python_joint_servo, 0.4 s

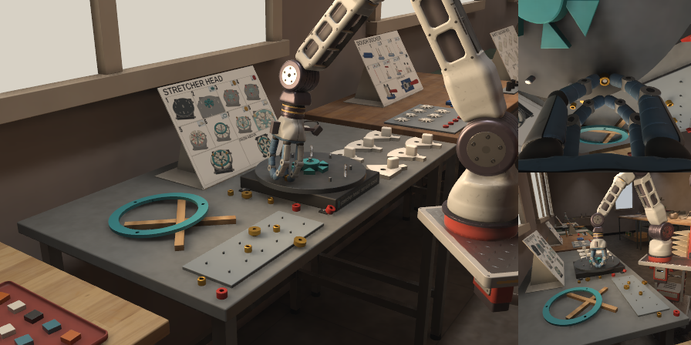R joints 36 21 120 20 34 -158, 714 -243 69, 19 9 -98, -29 96 3, 11, tips 18 -13 146, 18 14 147, -18 5 146, -18 -7 146. Torso joints 373. Base. Camera 954 1147 584, -12 -93 -34, -99 14 -2
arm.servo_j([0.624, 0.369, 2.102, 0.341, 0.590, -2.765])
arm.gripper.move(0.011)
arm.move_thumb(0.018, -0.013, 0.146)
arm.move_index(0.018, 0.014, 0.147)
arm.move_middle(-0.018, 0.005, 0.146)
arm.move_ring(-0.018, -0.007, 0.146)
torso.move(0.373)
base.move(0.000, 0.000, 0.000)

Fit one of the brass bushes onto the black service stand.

arm.servo_j([0.624, 0.369, 2.103, 0.343, 0.590, -2.767])
arm.gripper.move(0.013)
arm.move_thumb(0.018, -0.014, 0.146)
arm.move_index(0.018, 0.015, 0.147)
arm.move_middle(-0.018, 0.006, 0.146)
arm.move_ring(-0.018, -0.008, 0.146)
